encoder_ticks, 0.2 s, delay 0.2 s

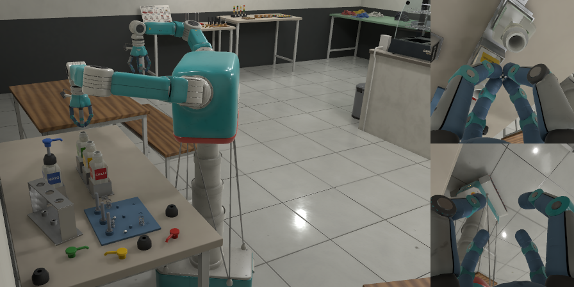R joints 84 94 -69 108 -73 94 13, 400 -423 297, -1 0 -100, -93 -36 1, 49, tips 0 -31 123, 31 0 123, 0 31 123, -31 0 123. L joints 94 50 -83 92 -79 84 -8, 490 172 216, 0 1 -100, 36 -93 -1, 6, tips 0 11 124, 10 0 123, 0 -9 123, -10 0 123. Torso joints 442. Base. Camera -155 1731 825, 7 -92 -39, -100 -8 2
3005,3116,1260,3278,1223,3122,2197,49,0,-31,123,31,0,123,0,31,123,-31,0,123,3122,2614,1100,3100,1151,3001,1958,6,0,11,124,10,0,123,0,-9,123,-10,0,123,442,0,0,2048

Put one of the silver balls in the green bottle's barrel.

3005,3116,1260,3278,1223,3122,2196,49,0,-31,123,31,0,123,0,31,123,-31,0,123,3123,2555,1098,3046,1143,2997,1962,0,0,-1,118,-6,0,115,0,7,114,5,0,115,442,0,0,2048
